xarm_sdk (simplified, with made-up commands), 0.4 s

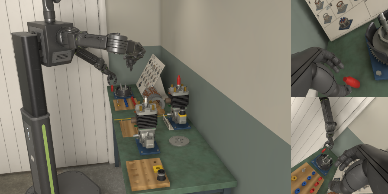R 446 -225 310, 11 29 -95, 36 88 31, 30, tips 13 18 104, 20 61 105, 5 61 105, -8 33 56, -18 33 50. L 612 240 70, 0 1 -100, -100 4 0, 34, tips 13 -16 105, 20 -63 105, 5 -63 105, -8 -34 55, -18 -32 50. Base. Camera -673 -1705 776, 61 72 -34, 76 -65 -2
right.set_servo_cartesian([446.0, -224.8, 310.4, 162.0, -0.4, 158.0])
right.set_gripper_position(314)
right.move_thumb(12.6, 18.2, 104.4)
right.move_index(20.1, 60.6, 105.1)
right.move_middle(5.5, 60.6, 105.0)
right.move_ring(-8.4, 33.4, 55.6)
right.move_little(-18.1, 32.6, 50.2)
left.set_servo_cartesian([611.7, 240.0, 70.0, -179.9, 0.3, -92.2])
left.set_gripper_position(363)
left.move_thumb(12.6, -15.8, 104.6)
left.move_index(20.0, -62.7, 104.9)
left.move_middle(5.4, -63.0, 105.2)
left.move_ring(-8.4, -34.1, 55.3)
left.move_little(-18.2, -32.5, 49.7)
base.move(0.0, 0.0, 0.0)

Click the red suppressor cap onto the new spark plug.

right.set_gripper_position(318)
right.move_thumb(12.0, 18.2, 104.4)
right.move_index(20.1, 60.6, 105.0)
right.move_middle(5.8, 60.4, 105.1)
right.move_ring(-8.5, 33.6, 55.0)
right.move_little(-17.9, 32.5, 50.3)
left.set_servo_cartesian([612.7, 240.3, 42.4, -179.9, 0.3, -92.2])
left.set_gripper_position(359)
left.move_middle(5.3, -63.2, 105.0)
left.move_ring(-8.4, -34.2, 55.3)
left.move_little(-17.4, -32.7, 50.1)
